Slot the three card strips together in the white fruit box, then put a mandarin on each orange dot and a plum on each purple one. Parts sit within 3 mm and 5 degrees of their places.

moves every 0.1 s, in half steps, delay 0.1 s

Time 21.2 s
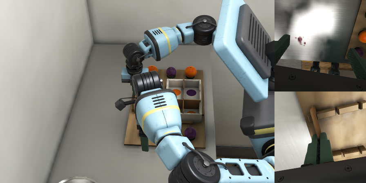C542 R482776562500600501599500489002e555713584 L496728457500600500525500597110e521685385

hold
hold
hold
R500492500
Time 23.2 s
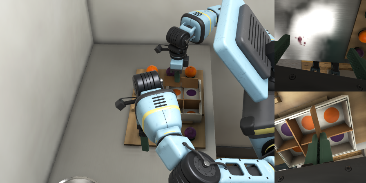C542 R527759561500600501517499599002e587708609 L496728458500600500525500597110e521685385

hold
R500502500
hold
hold
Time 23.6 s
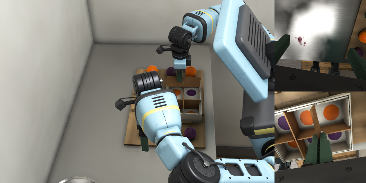C542 R528759561500600501511499599002e588708609 L496728457500600500525500597110e521685385

hold
R501508502
R501516502
R500520500
R500520500
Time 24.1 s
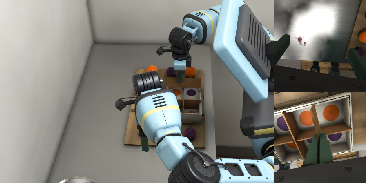C542 R529761561500600501511499599002e588708610 L496728457500600500525500597110e521685385

R500522500
R500522500
R500526500
R500534500
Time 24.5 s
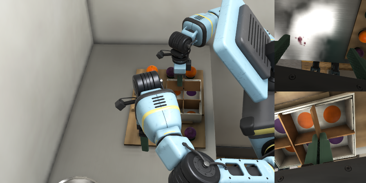C542 R529766561500600501511499599002e588711610 L496728457500600500525500597110e521685385

R500538500
R501538502
R501530502
R500518500
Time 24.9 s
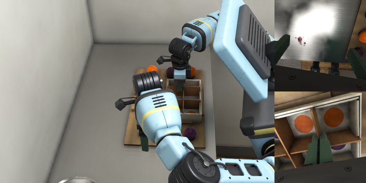C542 R529773561501600501511499599002e587714610 L496728457500600500525500597110e521685385

hold
hold
hold
hold
hold
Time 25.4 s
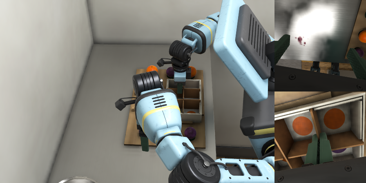C542 R529775561500600501511499599002e587715610 L496728457500600500525500597110e521685385

R500502500500500500514
hold
hold
hold
R500494500
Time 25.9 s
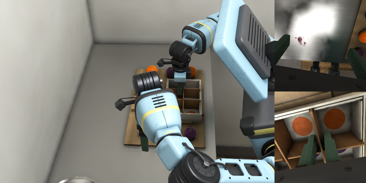C542 R529776561500600501511499599016e587715610 L496728457500600500525500597110e521685385

R500486500
R500472500
R500460500e499478496
R502456509500506500500
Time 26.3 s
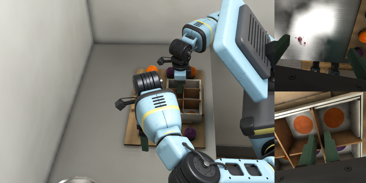C542 R529771561500600501511499599016e588712610 L496728457500600500525500597110e521685385

R510458525500516500500
R524470552500532500540
R535488582500550500540
R543500601500560500540
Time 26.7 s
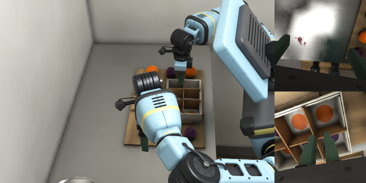C542 R531764567500600501524499597021e593711612 L495728457500600500525500597110e521685385

R544504606500562500539
R538504595500558500500e574518515
R533504579502548499500e558512507
R525504560502536499500e541510506
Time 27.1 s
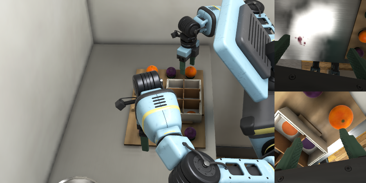C542 R540764589500600500564500577074e612716617 L496728458500600500525500597110e521685385

R517504537500524500500e525510503
R509500521500512500500e514506501
R502500509e503500500
hold
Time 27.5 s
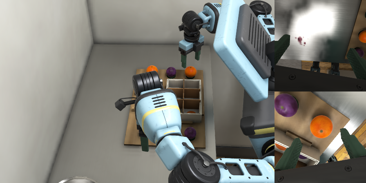C542 R545765598500600501578499562074e619718618 L496728457500600500525500597110e521685385

hold
hold
hold
R502510499500500500496
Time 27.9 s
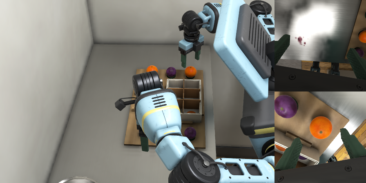C542 R544765599500600501578499563074e618718617 L496728457500600500525500597110e521685385

R503522497
R503536500
R503546500500500500486
R503540500
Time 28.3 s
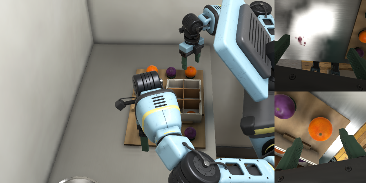C542 R545769598500600501578499563070e619719618 L496728457500600500525500597110e521685385

R500528500
hold
R500504500
hold
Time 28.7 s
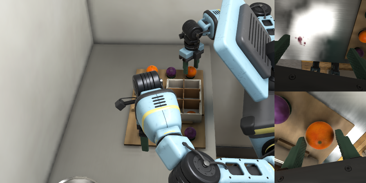C542 R545776598501600501578499563056e619720618 L496728457500600500525500597110e521685385

hold
R500500500500500500496
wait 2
R500500500500500500496
hold
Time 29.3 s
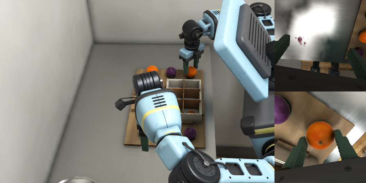C542 R545776598501600501578499563051e619720618 L496728457500600500525500597110e521685385

hold
R500496500500500500496
R500488500
R500472500
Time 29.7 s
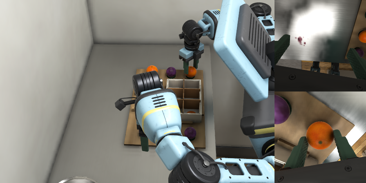C542 R545776598501600501578499563049e619720618 L496728457500600500525500597110e521685385

R499450498500500500496
R490432485
R475422463e461466496 Le500502500
R454438437
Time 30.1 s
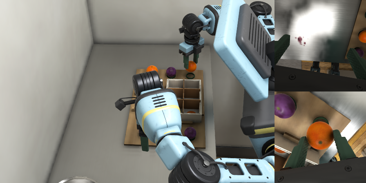C542 R544766597500600501578499563049e618718618 L496728458500600500525500597110e521685385

R437470412
R434498406
R440510417
R454512437e434482476
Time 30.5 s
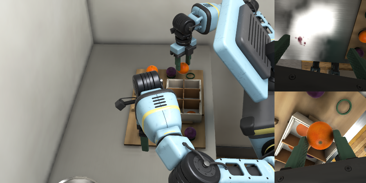C542 R532758580501600501578498563048e600711614 L495728457500600500525500597110e521685385

R472512459
R486508480
R495504494
hold
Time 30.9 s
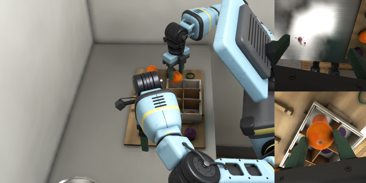C542 R525760570500600501578499563048e590709610 L496728457500600500525500597110e521685385

hold
hold
hold
R503510500
R503520500
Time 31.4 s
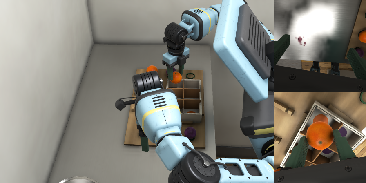C542 R525760570500600501578499563048e590709610 L496728457500600500525500597110e521685385

R501532502
R500540500
R500538500
R502532499
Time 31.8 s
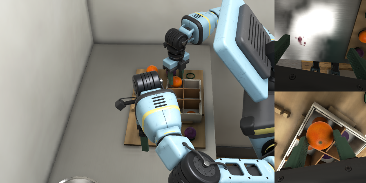C542 R525768570500600501578499563048e590711611 L496728457500600500525500597110e521685385

R502528499
R500524500
R500518500
R501512502
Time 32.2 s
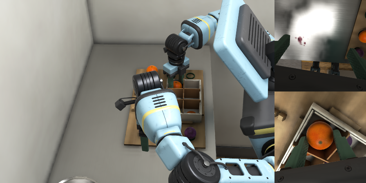C542 R525774570500600501578499563048e590714611 L496728457500600500525500597110e521685385

R501506502
R500502500
hold
hold
R500500500499500498510
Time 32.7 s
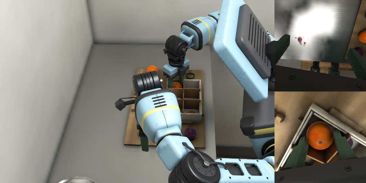C542 R525775570500600501578499563048e590715611 L496728457500600500525500597110e521685385

R500500500499500498503
hold
hold
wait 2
R500490500
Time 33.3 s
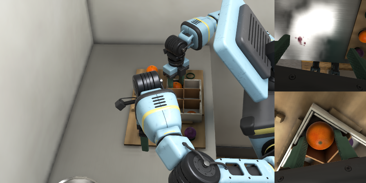C542 R525775570501600500578499563052e590715611 L496728457500600500525500597110e521685385

R500478500
R500466500
R497458503e502480499
R484456518e500478497
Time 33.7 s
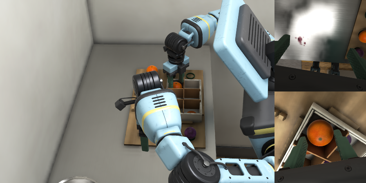C542 R526771570501600500578499563051e590713611 L496728457500600500525500597110e521685385

R469462541500500500522
R449480564
R436500583501500502500
R431508589
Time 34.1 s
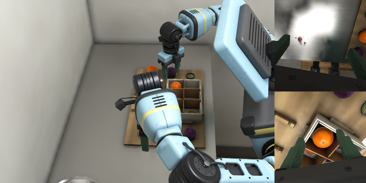C542 R519763579501600500578499563067e589710610 L496728457500600500525500597110e521685385

R434508590
R442506578
R452506562
R466504543e472498484
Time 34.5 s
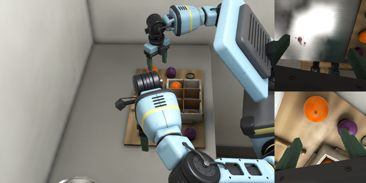C542 R505764597501600500578499562073e581712607 L496728457500600500525500597110e521685385

R480502526e481496489
R492500512e495500497
Re499496498
hold
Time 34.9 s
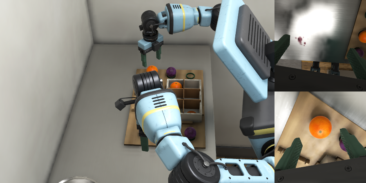C542 R500765604501600500578499563073e577712604 L496728457500600500525500597110e521685385

hold
hold
hold
hold
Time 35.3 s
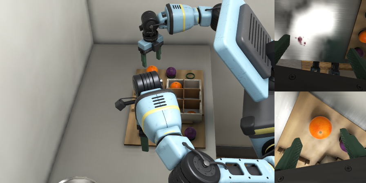C542 R500765603501600501578499563073e577712604 L496728457500600500525500597110e521685385

R500500500
R500502500500500500496
R500510500
R502522499
R503536500
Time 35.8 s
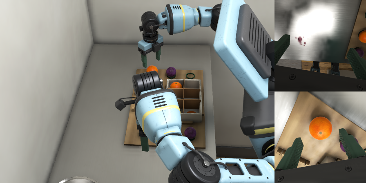C542 R500767603500600501578499563069e577712604 L496728457500600500525500597110e521685385

R503544500500500500487
R502540499
R500526500
R500514500
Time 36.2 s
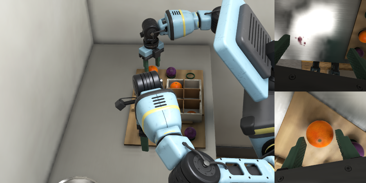C542 R501775603501600501578499563056e577715605 L496728457500600500525500597110e521685385

hold
hold
hold
R500498500500500500496
hold
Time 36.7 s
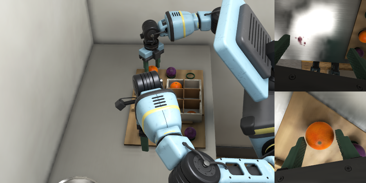C542 R501776603501600501578499563052e577716605 L496728457500600500525500597110e521685385

R500500500500500500496
hold
hold
R500500500500500500496
hold
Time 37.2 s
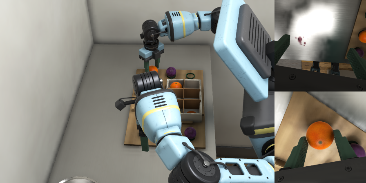C542 R501776603501600501578499563049e577716605 L496728457500600500525500597110e521685385

hold
R500494500500500500496
R500486500
R500472500
R500456500
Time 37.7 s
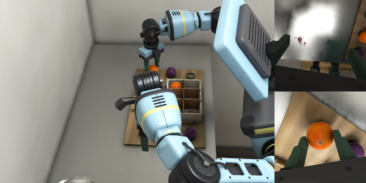C542 R501773603501600501578499563049e577715605 L496728457500600500525500597110e521685385

R504438489
R513424469
R526436440
R540466413
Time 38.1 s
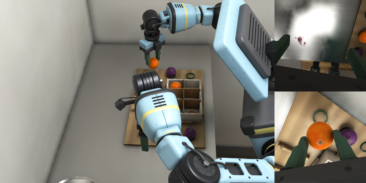C542 R502760599500600501578499562049e578711605 L496728458500600500525500597110e521685385

R548490397e522486511
R550500393e515488506
R550502393e506490501 Le497506503
R550506393e496490495
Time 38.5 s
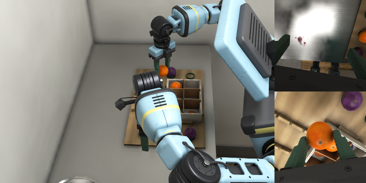C542 R513758577500600502578499562049e583708607 L496727457500600500525500597110e521684385

R546508401
R537508416499500498500
R529512438
R517510461
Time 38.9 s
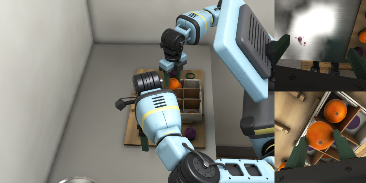C542 R522760556500600501578499562049e581706605 L496728457500600500525500597110e520685385

R509506480
R504502492
hold
hold
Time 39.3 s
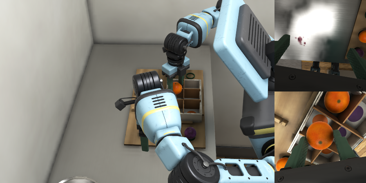C542 R523761553500600501578499562049e580706605 L496728457500600500525500597110e520685385

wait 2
R500508500
R500518500
R500532500
R500540500
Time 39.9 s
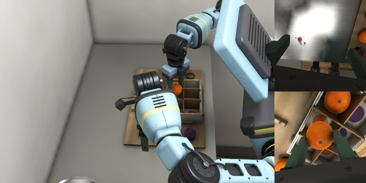C542 R523763553500600501578499563049e579708605 L496728457500600500525500597110e520685385

R501538502
R501530502
R500526500
R500524500
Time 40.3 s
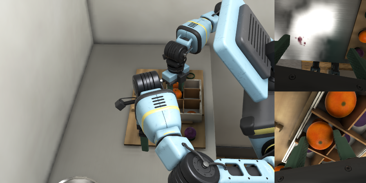C542 R524771553501600501578499563049e579711606 L496728457500600500525500597110e520685385

R500518500
R500512500
hold
hold
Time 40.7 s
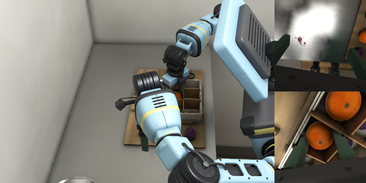C542 R524775553500600501578499563049e579713606 L496728457500600500525500597110e520685385

hold
R500500500500500500510
R500500500500500500503
hold
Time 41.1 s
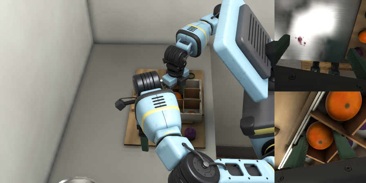C542 R523775553500600501578499563056e579713606 L496728457500600500525500597110e520685385

hold
hold
hold
hold
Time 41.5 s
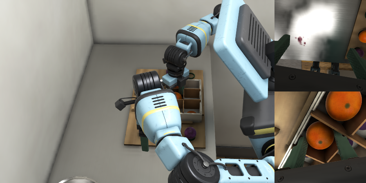C542 R523775553500600501578499563052e579713606 L496728457500600500525500597110e520685385

hold
hold
hold
hold
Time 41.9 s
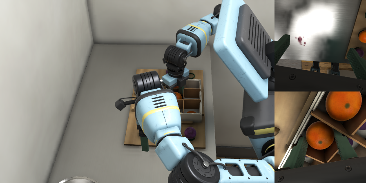C542 R524775553500600501578499563052e579713606 L496728457500600500525500597110e520685385

R500490500e502486499
R500480500e500486497
R499466498e500484497
R499458496
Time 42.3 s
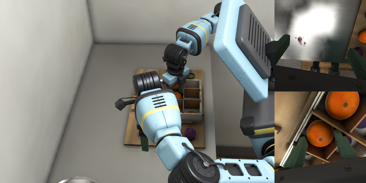C542 R524772553501600501578499563052e579711606 L496728457500600500525500597110e520685385

R493456472
R485462443500500500522
R478482410
R472500386e419484432
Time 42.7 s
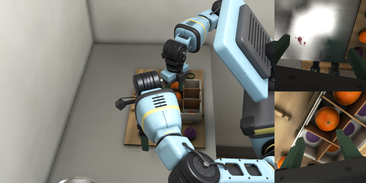C542 R521763541500600501578499563074e571706599 L496727458500600500525500597110e520686385

R469508379e416484419
R471510382e422490414
R474510395
R478506412
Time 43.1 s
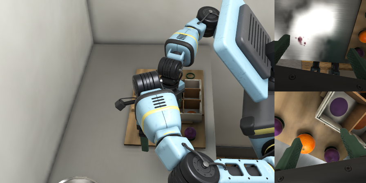C542 R515765519501600501578499563074e558704585 L496728457500600500525500597110e520685385

R485502440
R491502464
R497502484
R499500496
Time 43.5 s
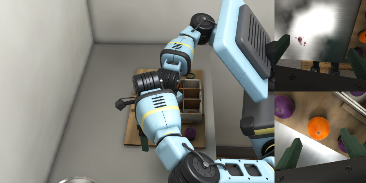C542 R512766507500600501578499563074e550704574 L496728457500600500525500597110e520686385

hold
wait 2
R498510501500500500496
R497522500
R497536500
